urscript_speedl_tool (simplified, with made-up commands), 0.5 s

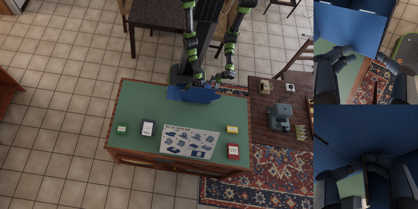R 369 1793 918, -8 95 -31, 86 -9 -50, 0, tips 0 -12 123, 12 2 127, -12 1 128. L 587 1717 996, -39 87 -32, -17 27 95, 49, tips 0 33 143, 12 -37 144, -12 -29 143. Base. Camera 1797, 5 90 43, 100 -5 0

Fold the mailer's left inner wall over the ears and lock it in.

right: speedl(in_tool([0.000, -0.001, 0.000, 0.00, 0.00, 0.00]), a=5)
right: rq_move(255)
right: set_thumb([0.000, 0.000, 0.000])
right: set_index([0.000, 0.000, 0.000])
right: set_middle([0.000, 0.000, 0.000])
left: speedl(in_tool([0.004, 0.002, 0.006, 0.07, -0.46, 0.05]), a=5)
left: rq_move(130)
left: set_thumb([0.000, 0.014, -0.001])
left: set_index([0.000, -0.011, -0.002])
left: set_middle([0.000, -0.008, -0.002])
set_base([0.000, 0.000, 0.000])
